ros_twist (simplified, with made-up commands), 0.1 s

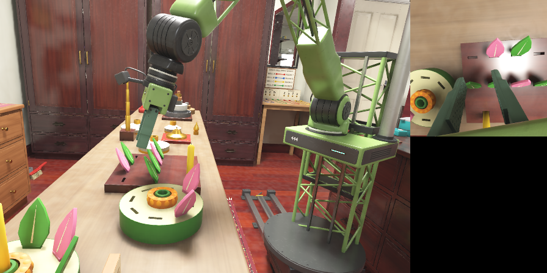R 964 96 902, 26 -10 -96, -32 -95 1, 41. Base. Camera 1169 643 1077, -55 -79 -25, -83 56 7

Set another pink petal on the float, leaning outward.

twist: {linear: {x: 0.070, y: -0.156, z: -0.102}, angular: {x: 0.02, y: -0.18, z: -0.53}}
gripper: {position: 0.041}
cmd_vel: {linear: {x: 0.000, y: 0.000}, angular: {z: 0.00}}
